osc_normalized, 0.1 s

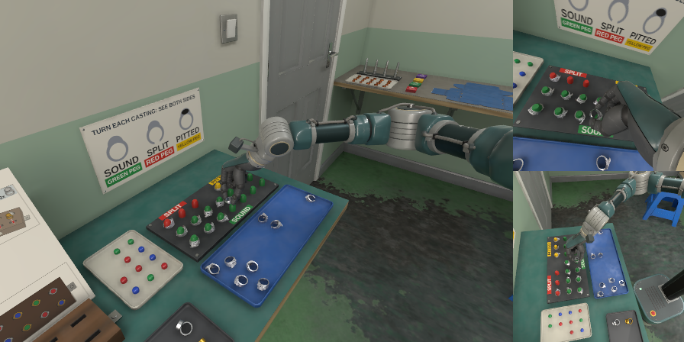R 643 -224 68, 5 34 -94, 92 -39 -10, 10, tips 15 29 125, 15 64 126, 6 43 72, -9 40 64, -21 40 58. Base. Camera 322 292 550, 35 -76 -55, -90 -43 1

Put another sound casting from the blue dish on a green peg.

[-0.002, -0.022, -0.012, -0.089, -0.007, -0.031, 1.00, 0.000, 0.000, 0.000, 0.000, 0.000, 0.000, 0.000, 0.000, 0.000, 0.000, 0.000, 0.000, 0.000, 0.000, 0.000, 0.000, 0.000, 0.000]
